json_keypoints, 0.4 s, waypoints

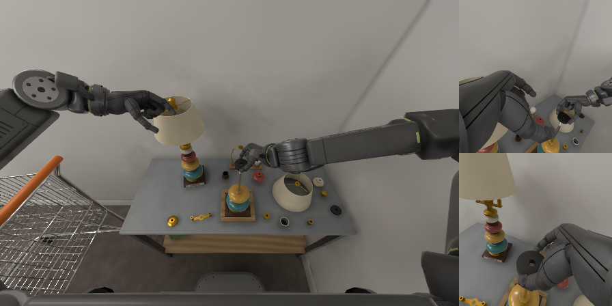R 455 -40 345, -4 52 -86, 100 5 -2, 28, tips 14 11 104, 12 64 105, 5 38 53, -9 36 47, -18 35 43. L 449 164 528, -27 -75 -61, -91 40 -8, 39, tips 13 -4 105, 12 -74 105, 6 -36 62, -8 -34 55, -18 -33 50. Base. Head 0 48. Camera 133 1 755, 67 0 -74, 0 -100 0
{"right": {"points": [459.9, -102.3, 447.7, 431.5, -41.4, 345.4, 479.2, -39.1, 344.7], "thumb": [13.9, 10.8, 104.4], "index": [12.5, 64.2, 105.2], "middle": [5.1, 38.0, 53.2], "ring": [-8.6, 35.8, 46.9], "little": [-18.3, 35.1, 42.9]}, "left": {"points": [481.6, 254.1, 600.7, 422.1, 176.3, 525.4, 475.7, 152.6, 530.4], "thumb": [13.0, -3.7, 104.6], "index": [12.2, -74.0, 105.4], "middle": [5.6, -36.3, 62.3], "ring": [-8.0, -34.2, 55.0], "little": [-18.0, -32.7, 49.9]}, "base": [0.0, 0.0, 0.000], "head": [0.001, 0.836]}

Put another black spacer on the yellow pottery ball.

{"right": {"points": [459.3, -102.8, 433.1, 438.5, -41.5, 330.7, 471.0, -40.0, 330.2], "thumb": [13.9, 19.3, 103.5], "index": [13.1, 55.6, 104.5], "middle": [5.1, 37.7, 52.6], "ring": [-9.0, 35.3, 47.3], "little": [-17.9, 34.4, 43.0]}, "left": {"points": [481.4, 253.9, 600.8, 421.8, 176.2, 525.5, 475.6, 152.4, 530.5], "thumb": [12.8, -3.3, 104.6], "index": [12.2, -74.2, 105.4], "middle": [5.6, -37.1, 61.5], "ring": [-8.0, -34.3, 55.1], "little": [-17.7, -32.7, 49.5]}, "base": [0.0, 0.1, 0.000]}
